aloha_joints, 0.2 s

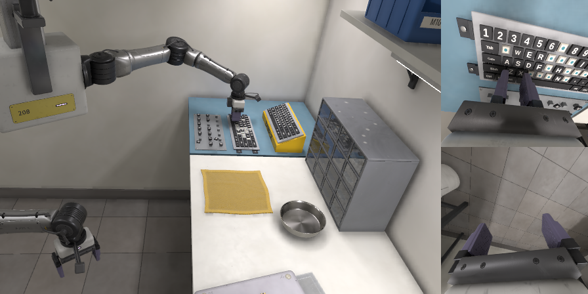R joints 52 17 -59 81 51 -98 51, 562 -83 695, 0 0 -100, 0 -100 0, 94. L joints 87 105 -104 76 95 -74 27, 228 789 790, 0 0 -100, 84 -54 0, 24. Torso joints 197. Camera 1301 -225 1591, -63 55 -55, 61 79 9
[1.510, 1.831, -1.812, 1.321, 1.659, -1.288, 0.476, 0.26, 0.901, 0.302, -1.037, 1.415, 0.890, -1.716, 0.886, 1.00, 0.197]

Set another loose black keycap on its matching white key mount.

[1.481, 1.964, -1.783, 1.561, 1.611, -1.277, 0.586, 0.26, 0.901, 0.302, -1.038, 1.413, 0.889, -1.715, 0.885, 1.00, 0.198]
